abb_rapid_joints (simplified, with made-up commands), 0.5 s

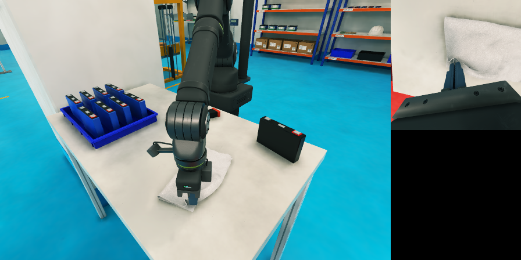R joints -33 61 57 0 63 84, 603 374 21, 0 0 -100, -78 -62 0, 2. Camera 813 618 430, -58 -61 -54, -71 70 -4
MoveAbsJ [-32.8,60.5,56.6,-0.2,63.0,84.2], v10, fine, tool0;
g_MoveTo 1.7;

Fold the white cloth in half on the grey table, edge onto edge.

MoveAbsJ [-33.6,61.6,54.6,-0.2,63.9,85.0], v30, fine, tool0;
g_MoveTo 0.0;
